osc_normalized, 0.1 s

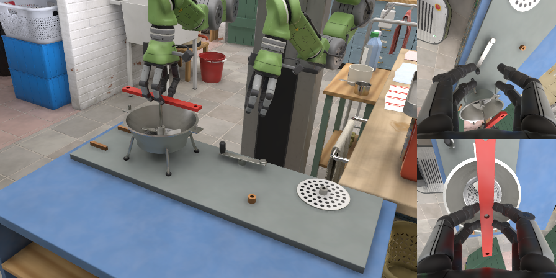R 552 -122 196, 10 0 -99, 99 -1 10, 17, tips 18 -16 145, 18 17 145, -18 16 145, -18 -17 146. L 441 103 179, 29 -7 -95, 87 44 23, 37, tips 19 27 147, 18 -26 147, -18 -26 146, -18 26 146. Base. Camera 1320 433 595, -77 -41 -48, -49 87 4

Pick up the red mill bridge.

[0.001, 0.002, -0.015, 0.000, 0.000, 0.000, 0.96, 0.000, 0.000, 0.000, 0.000, 0.000, 0.000, 0.000, 0.000, 0.000, 0.000, 0.000, 0.000, 0.000, 0.000, 0.000, 0.000, 0.000, 0.000, 0.41, 0.000, 0.000, 0.000, 0.000, 0.000, 0.000, 0.000, 0.000, 0.000, 0.000, 0.000, 0.000, 0.000, 0.000, 0.000]
